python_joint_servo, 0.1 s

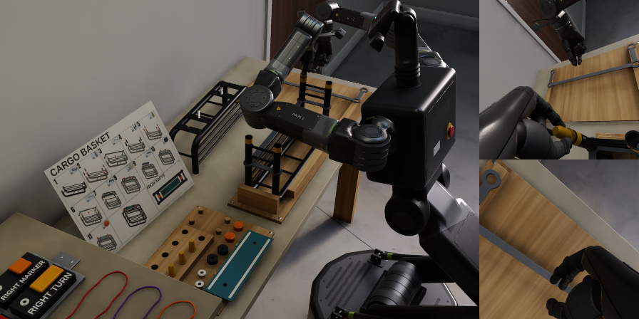R joints 100 57 -85 56 -79 93 -97, 576 -429 102, -9 77 -63, 7 -62 -78, 19, tips 15 30 124, 24 64 126, 6 64 125, -10 41 66, -21 39 59. L joints 103 4 -64 97 69 -85 35, 459 -141 257, 2 -1 -100, -60 80 -2, 5, tips 16 -32 124, 16 -58 126, 7 -45 63, -10 -43 56, -22 -41 51. Torso joints 152. Base. Camera -332 1403 1180, 45 -66 -60, -83 -56 0
right.servo_j([1.739, 0.993, -1.487, 0.972, -1.375, 1.626, -1.699])
right.gripper.move(0.019)
right.move_thumb(0.015, 0.030, 0.124)
right.move_index(0.024, 0.064, 0.126)
right.move_middle(0.006, 0.064, 0.125)
right.move_ring(-0.010, 0.041, 0.066)
right.move_little(-0.021, 0.039, 0.059)
left.servo_j([1.789, 0.072, -1.118, 1.688, 1.212, -1.489, 0.615])
left.gripper.move(0.005)
left.move_thumb(0.016, -0.032, 0.124)
left.move_index(0.016, -0.058, 0.126)
left.move_middle(0.007, -0.045, 0.063)
left.move_ring(-0.010, -0.043, 0.056)
left.move_little(-0.022, -0.041, 0.051)
torso.move(0.152)
base.move(0.000, 0.000, 0.000)

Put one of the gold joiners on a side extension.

right.move_little(-0.022, 0.040, 0.059)
left.servo_j([1.779, 0.074, -1.124, 1.694, 1.203, -1.484, 0.617])
left.gripper.move(0.000)
left.move_thumb(0.017, -0.045, 0.121)
left.move_index(0.018, -0.045, 0.121)
left.move_middle(0.007, -0.045, 0.062)
left.move_ring(-0.010, -0.043, 0.055)
